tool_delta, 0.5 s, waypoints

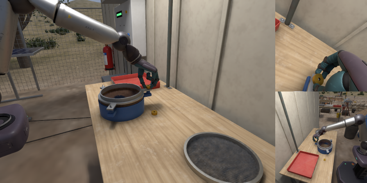R 38 260 693, 0 100 -1, 98 1 21, 17, tips 15 30 124, 24 64 125, 6 62 125, -10 42 56, -22 42 51. Base. Camera 1162, -2 39 92, 100 4 0

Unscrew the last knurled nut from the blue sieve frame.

R500500500499501380485t501518494i498488496m501491496r499501499l501499500 B500500500
